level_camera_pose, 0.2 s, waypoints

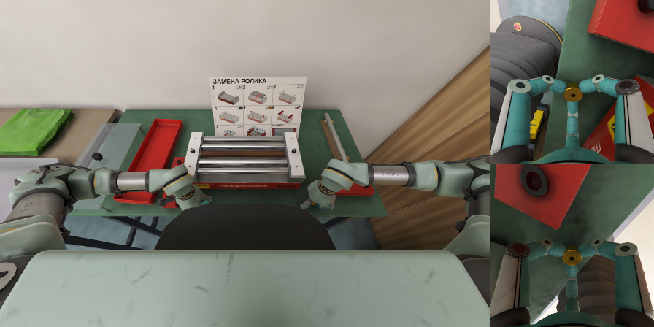R 267 643 221, 0 100 -1, -1 -1 -100, 22, tips 0 -20 132, 17 9 131, -16 9 132. L -194 649 207, 0 100 -1, -70 0 71, 22, tips 0 20 132, 16 -9 131, -17 -9 132. Base. Head 0 57. Camera 659, 0 84 54, 100 0 0
R567661305500600499499499400022t500500500i500500500m500500500 L452662302500600499430500571022t500500500i500500500m500500500 B500500500 E500500

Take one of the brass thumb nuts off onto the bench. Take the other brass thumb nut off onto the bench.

R567664305500600500499500400007t500503499i496497498m503498499 L452664302500600499430500571007t500497499i497502499m504503498
